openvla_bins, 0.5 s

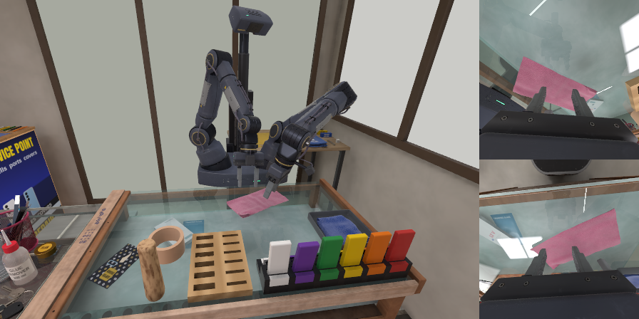R 31 93 845, -2 99 11, 99 1 14, 50. L 111 115 797, -29 83 47, -53 27 -80, 50. Base. Camera 1405, 2 -92 -40

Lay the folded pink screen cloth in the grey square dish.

141 145 133 124 74 96 117 115 144 133 140 184 152 117 128 128 128
